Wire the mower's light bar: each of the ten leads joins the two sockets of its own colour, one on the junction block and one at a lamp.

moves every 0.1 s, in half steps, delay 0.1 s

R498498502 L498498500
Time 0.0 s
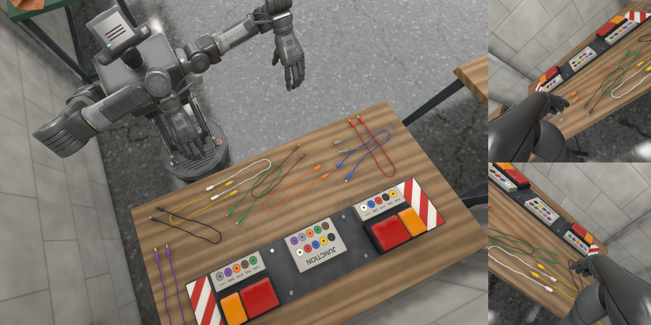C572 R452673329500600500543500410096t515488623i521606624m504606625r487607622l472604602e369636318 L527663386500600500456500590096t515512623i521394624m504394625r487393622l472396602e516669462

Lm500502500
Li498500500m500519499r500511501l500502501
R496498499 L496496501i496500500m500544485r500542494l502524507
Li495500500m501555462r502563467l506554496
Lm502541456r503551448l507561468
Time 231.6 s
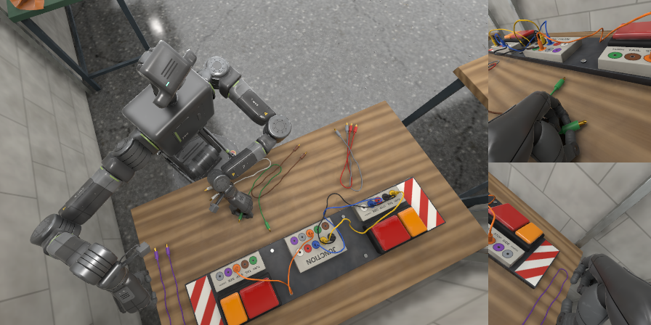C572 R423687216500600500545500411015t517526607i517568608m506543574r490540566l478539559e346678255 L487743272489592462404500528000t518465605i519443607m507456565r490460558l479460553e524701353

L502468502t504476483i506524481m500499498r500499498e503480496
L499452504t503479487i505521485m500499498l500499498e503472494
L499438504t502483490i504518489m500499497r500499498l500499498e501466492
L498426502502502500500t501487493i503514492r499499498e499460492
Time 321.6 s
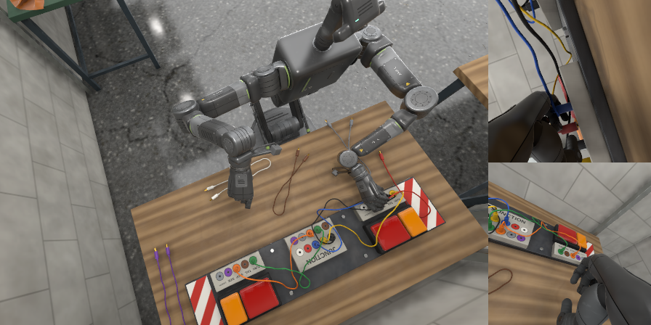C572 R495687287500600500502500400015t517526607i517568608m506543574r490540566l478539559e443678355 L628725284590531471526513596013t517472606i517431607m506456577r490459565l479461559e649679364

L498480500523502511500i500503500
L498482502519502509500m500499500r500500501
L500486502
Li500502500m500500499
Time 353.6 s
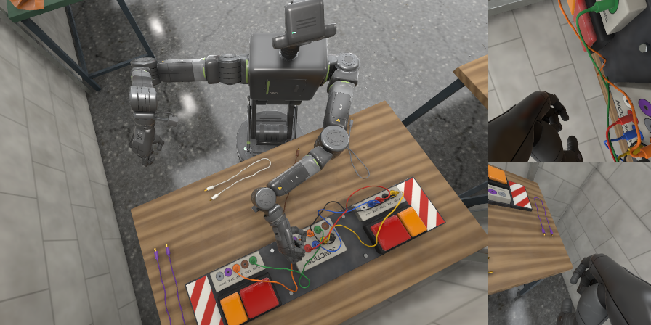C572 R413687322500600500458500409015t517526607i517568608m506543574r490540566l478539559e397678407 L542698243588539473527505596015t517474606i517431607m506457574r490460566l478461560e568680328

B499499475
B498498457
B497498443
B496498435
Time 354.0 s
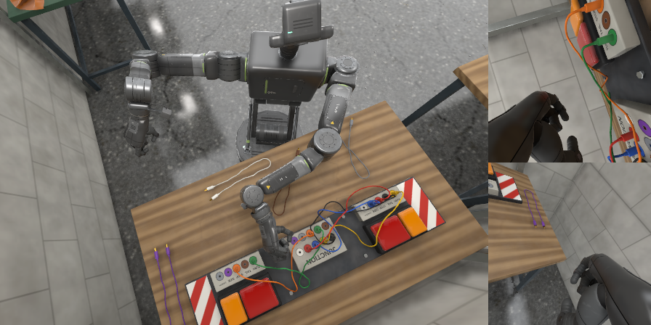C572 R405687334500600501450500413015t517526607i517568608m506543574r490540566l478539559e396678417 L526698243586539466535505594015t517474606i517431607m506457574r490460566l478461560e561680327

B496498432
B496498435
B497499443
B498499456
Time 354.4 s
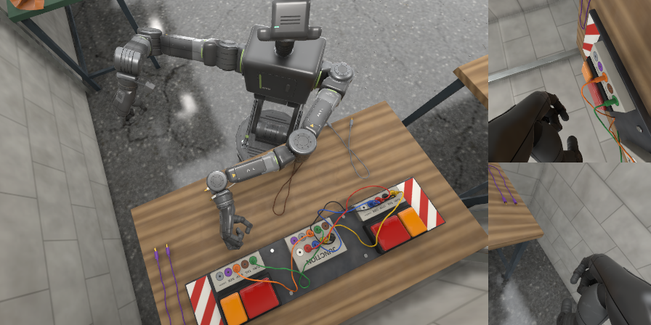C572 R389687363500600500434500425015t517526607i517568608m506543574r490540566l478539559e397678445 L491698251577539450552505585015t517474606i517431607m506457574r490460566l478461560e541680325

B499499473
hold
hold
hold
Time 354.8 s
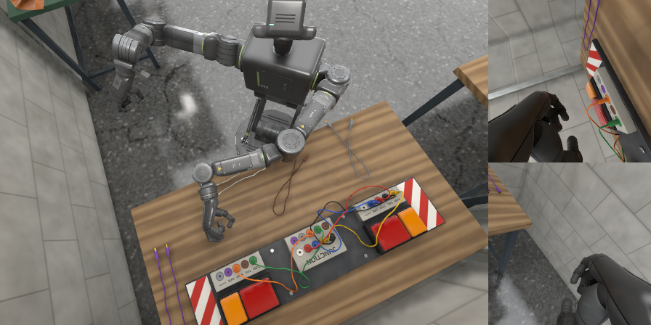C572 R385687373500600500429500429015t517526607i517568608m506543574r490540566l478539559e399678458 L479698254574539445558505581015t517474606i517431607m506457574r490460566l478461560e532680325

hold
hold
L499492510507492511500
L494490517515484522500
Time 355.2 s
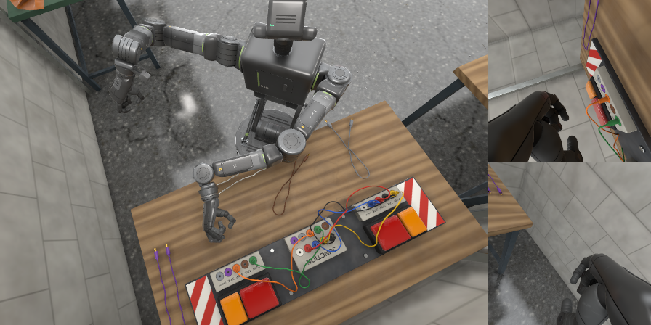C572 R385687373500600500429500429015t517526607i517568608m506543574r490540566l478539559e399678458 L479698254574542447556505583015t517474606i517431607m506457574r490460566l478461560e531679326

L489490523519480527500
L489494525516480528500
L490494527516480528500
L490494527516480530500
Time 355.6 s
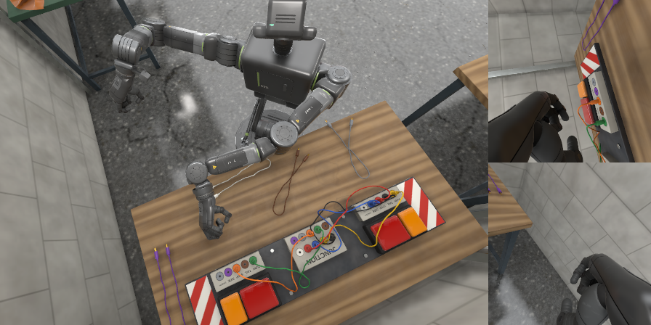C572 R385687373500600500429500429015t517526607i517568608m506543574r490540566l478539559e399678458 L476698259571559462544505589015t517474606i517431607m506457574r490460566l478461560e525676331

L490496529514480530500
L490498531512480532500
L490500531510480532500
L490500531510480532500
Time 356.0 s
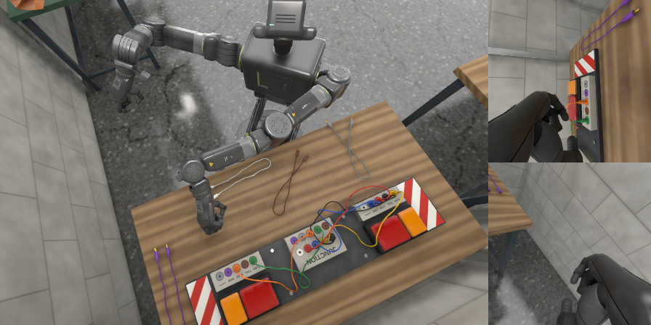C572 R385687373500600500429500429015t517526607i517568608m506543574r490540566l478539559e399678458 L472698266558579480528504596015t517474606i517431607m506457574r490460566l478461560e520672338

L492502533510480532500e505486493
L492500533508478533500e519486480
L492502533506478533500e528488473
L491508535506480533500e528492469
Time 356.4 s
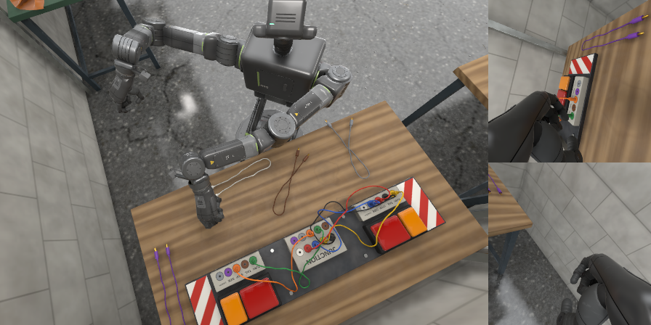C572 R385687373500600500429500429015t517526607i517568608m506543574r490540566l478539559e399678458 L469700273541591492513503599015t517474606i517431607m506457574r490460566l478461560e524670334

L489508535506480533500e532490474
L491508537504478533500e531490476
L489512539502478533500e533492478
L489512537502478533500e531486482
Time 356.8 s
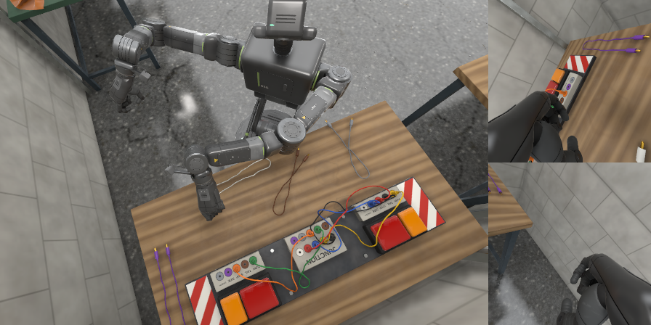C572 R385687373500600500429500429015t517526607i517568608m506543574r490540566l478539559e399678458 L465702281519598498497503600015t517474606i517431607m506457574r490460566l478461560e531668328

L489516537499478534500
L489520537498478534500
L487524539498480534500e520508483
L487526539496480534500e522506485
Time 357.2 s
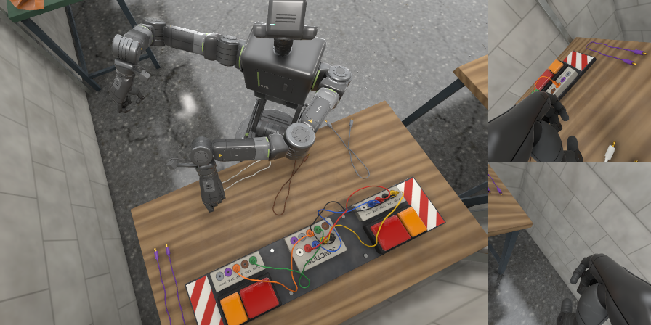C572 R385687373500600500429500429015t517526607i517568608m506543574r490540566l478539559e399678458 L462706287499600498483502599015t517474606i517431607m506457574r490460566l478461560e536668324

L489528539494478533500e518514486
L489536539494478531500
L487544539494478531500
L487554541492480529500
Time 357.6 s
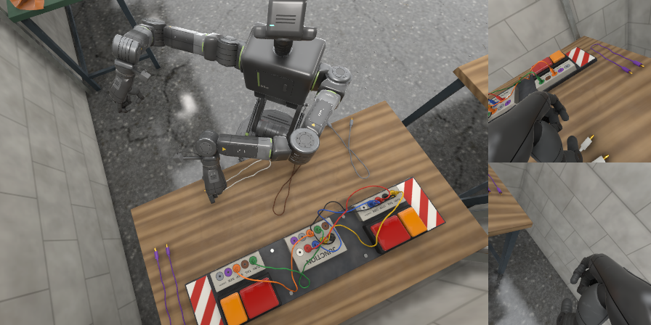C572 R385687373500600500429500429015t517526607i517568608m506543574r490540566l478539559e399678458 L458713295477597491468501595015t517474606i517431607m506457574r490460566l478461560e540671321

L487568537493484523500
L488580533496490514500
L491582523
L496570514
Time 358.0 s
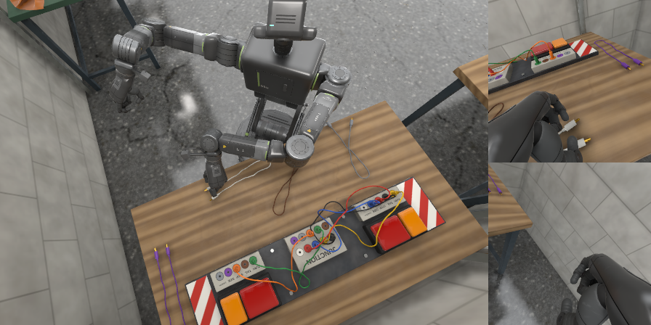C572 R385687373500600500429500429015t517526607i517568608m506543574r490540566l478539559e399678458 L454728302465592484459500591015t517474606i517431607m506457574r490460566l478461560e539681321

L501542504
hold
hold
hold
hold
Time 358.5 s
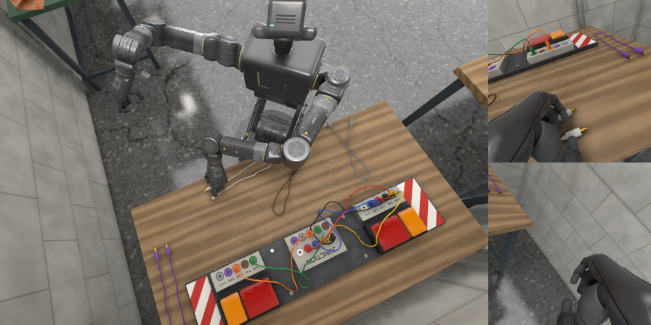C572 R385687373500600500430500429015t517526607i517568608m506543574r490540566l478539559e399678458 L453736302465592484459500591015t517474606i517431607m506457574r490460566l478461560e538687322

L502498500
L502500502
L501514508
L502526512
L503530510
L503524504e495526505
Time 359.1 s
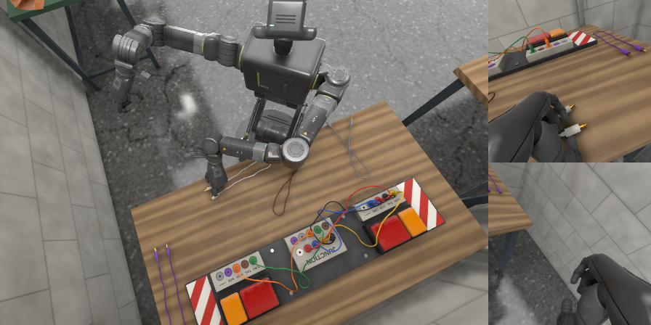C572 R385687373500600500429500429015t517526607i517568608m506543574r490540566l478539559e399678458 L453740304465592484459500591015t517474606i517431607m506457574r490460566l478461560e538690322

L502518500e497528506
L502512500e497524506
L502504500
hold
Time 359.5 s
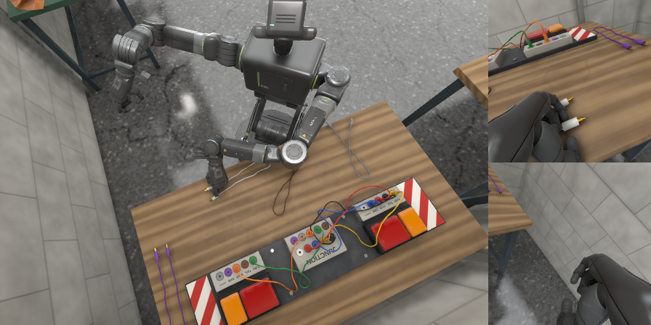C572 R385687373500600500429500429015t517526607i517568608m506543574r490540566l478539559e399678458 L453743304465592484459500591014t517474606i517431607m506457574r490460566l478461560e538694323

hold
Lt500496501i500504501
hold
Li500505500
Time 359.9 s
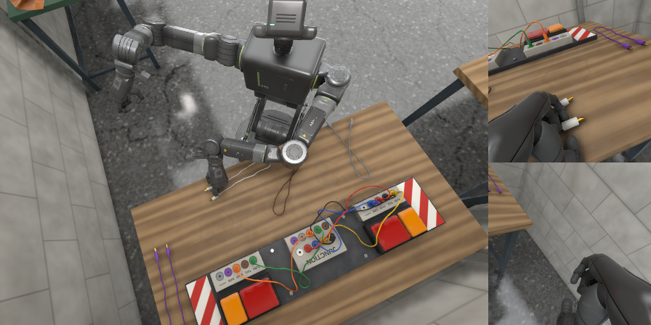C572 R385687373500600500429500429015t517526607i517568608m506543574r490540566l478539559e399678458 L453743304464592484459500591012t518473606i518433608m506457574r490460566l478461560e538694323

Li501505500
Lt500498500i501505500
L504502501i500505500
Lt499497500i500505500
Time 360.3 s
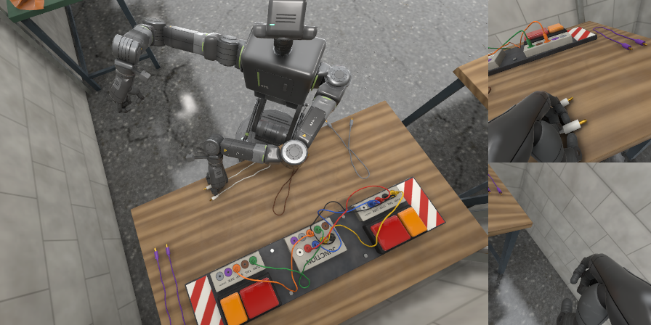C572 R385687373500600500429500429015t517526607i517568608m506543574r490540566l478539559e399678458 L453743304464592484459500591006t518470606i518439608m506457574r490460566l478461560e538694323

Lt499497500i500505500
Lt499496500i500505500
Lt500495497i501505497m500500499r500500499l500500499
Lt501484491i503514490m500500497r500500497l501499498
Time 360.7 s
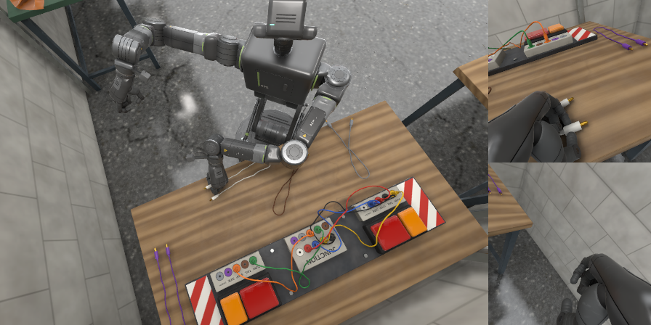C572 R385687373500600500430500429015t517526607i517568608m506543574r490540566l478539559e399678458 L453743304465592484459500591002t518468607i518443608m506457574r490460566l478461560e538694323

Lt503475483i505522482l501500497
Lt503474482i505523481m500500497r500500497l501499497
Lt503473482i505525481m500500497r500500497
Lm500500497r500500497l501500498
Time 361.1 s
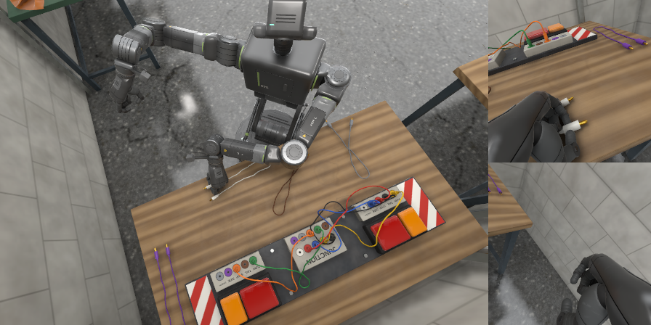C572 R385687373500600500429500429015t517526607i517568608m506543574r490540566l478539559e399678458 L453743304465592484459500591000t518465605i519443606m507457570r490460562l479460556e538694323

Lm500500497r500500497l500500498
Lm500500497r500500497l500500498
hold
L502494500t504475482m500500497r500499497l500499498
L502486500
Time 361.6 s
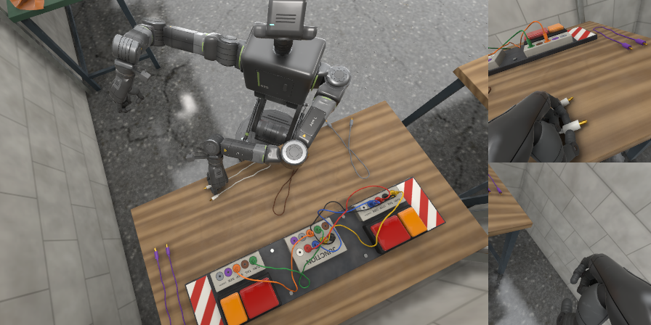C572 R385687373500600500429500429015t517526607i517568608m506543574r490540566l478539559e399678458 L453743304465592484459500591000t518464605i519443607m507457566r490460559l479460554e538694323

L504468501t504476484i505525482m500499497l500499498
L506452499t503480487i504522485r500499498l500499498
L511438495t503484491i504518489m500500497r500499498
L515428490t502488493i503515491m500499498l500499498
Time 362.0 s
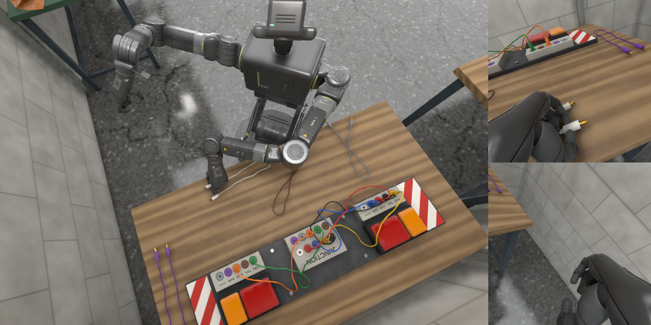C572 R385687373500600500429500429015t517526607i517568608m506543574r490540566l478539559e399678458 L454737304465592484459500591000t518465606i519443607m507456563r490459556l478459551e539690322

L527416479503504492500t502489494i503513492r499499499l500499499e516434488
L540410469506508483500m500499500r499498500e522414487
L552408460510514473500t501486492i503514491l500500501e530418488
L558422455512518467500i503514492m500500501e527438492
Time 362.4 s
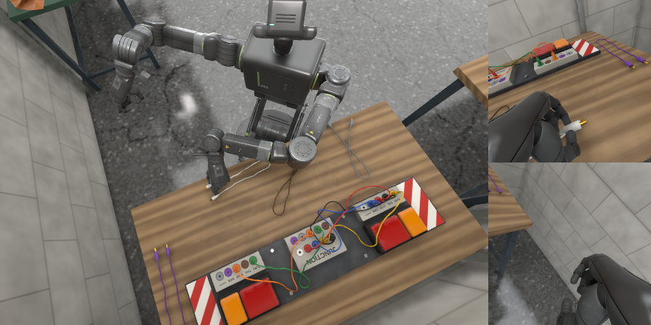C572 R385687373500600500430500429015t517526607i517568608m506543574r490540566l478539559e399678458 L460720299471595488463500593001t519466606i518443607m507455561r490457555l478458550e544676319

L563430448513518465500t501488494i503513493
L563440448511518465500
L567452448509518465500
L567460450507518465500t501486492i503514491
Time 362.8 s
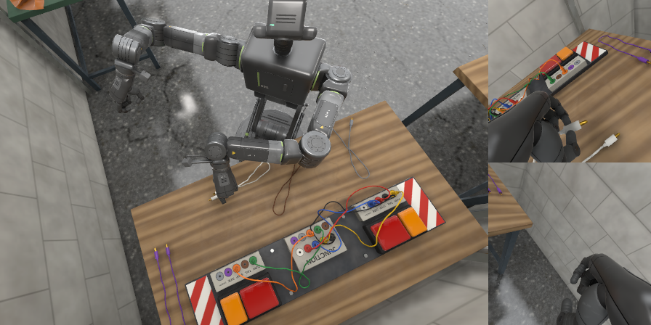C572 R385687373500600500429500429015t517526607i517568608m506543574r490540566l478539559e399678458 L473707289495600499475500597001t518466606i518443608m507455562r490457556l478458551e550667317

L568466446505518464500
L568470446505518464500t502484491i504515490
L567476448505518464500t503482489i504518488e516474502
L569480449503518464500t503479487i505520486
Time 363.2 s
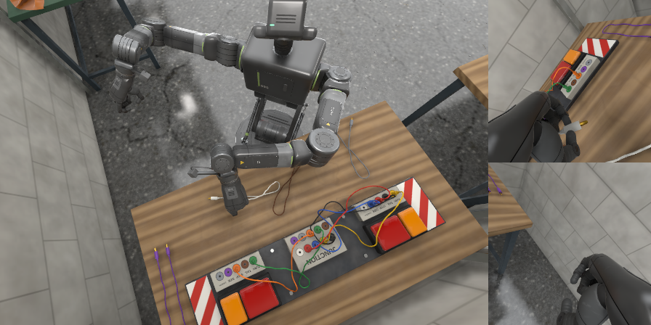C572 R385687373500600500429500429015t517526607i517568608m506543574r490540566l478539559e399678458 L488700278520598503488500599001t518466606i519444607m507455562r490457556l478458551e554662317

L569482449501520464500t503476485i505522484
L569488449501518464500t503474482i506524481
L569492449499518464500t503473481i506525480
L569496449497518465500
